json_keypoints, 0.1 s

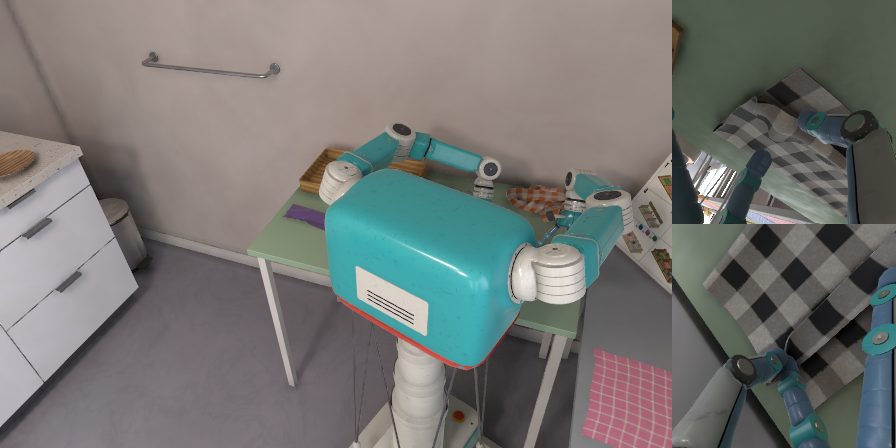R 492 -178 33, -48 -15 -86, 83 25 -51, 0, tips 0 -6 125, 83 0 119, 0 1 126, -76 0 122. L 409 68 33, -48 -15 -86, 83 25 -50, 32, tips 0 23 123, 96 0 108, 0 -23 123, -96 0 108. Base. Camera -735 -468 1095, 55 55 -62, 65 -75 -9
{"right": {"points": [550.4, -159.6, 136.5, 484.2, -180.1, 38.1, 500.7, -175.2, 28.0], "thumb": [0.0, -6.0, 124.7], "index": [82.7, 0.0, 119.0], "middle": [0.0, 0.8, 125.8], "ring": [-75.6, 0.0, 122.1]}, "left": {"points": [466.2, 86.3, 136.7, 430.0, 74.7, 19.9, 387.0, 61.8, 46.1], "thumb": [0.0, 22.8, 123.2], "index": [96.4, 0.0, 108.1], "middle": [0.0, -22.6, 123.4], "ring": [-96.0, 0.0, 108.4]}, "base": [0.0, 0.0, 0.000]}

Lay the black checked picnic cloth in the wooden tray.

{"right": {"thumb": [0.0, 30.0, 91.2], "index": [85.1, 0.0, 117.5], "middle": [0.0, -47.3, 71.3], "ring": [-75.6, 0.0, 121.8]}, "left": {"points": [470.1, 88.3, 137.5, 434.4, 77.2, 20.6, 391.5, 64.2, 46.4], "thumb": [0.0, 23.3, 123.1], "index": [96.5, 0.0, 108.0], "middle": [0.0, -22.3, 123.4], "ring": [-96.1, 0.0, 108.3]}}
